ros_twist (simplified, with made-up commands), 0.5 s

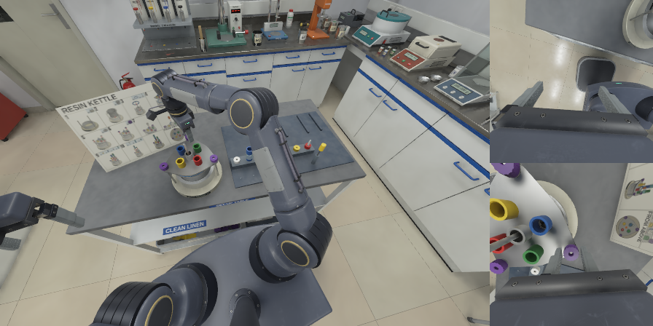R 575 12 165, 0 0 -100, 96 29 0, 36. L 271 341 286, 0 0 -100, 0 -100 0, 110. Base. Head -22 55. Camera 39 -26 659, 53 -22 -82, -37 -93 0

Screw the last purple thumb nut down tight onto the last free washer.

right_twist: {linear: {x: 0.000, y: -0.001, z: 0.000}, angular: {x: 0.00, y: 0.00, z: 1.96}}
right_gripper: {position: 0.036}
left_twist: {linear: {x: 0.000, y: -0.001, z: 0.000}, angular: {x: 0.00, y: 0.00, z: 0.00}}
left_gripper: {position: 0.110}
cmd_vel: {linear: {x: 0.000, y: 0.000}, angular: {z: 0.000}}
head: {pan: 0.00, tilt: 0.00}
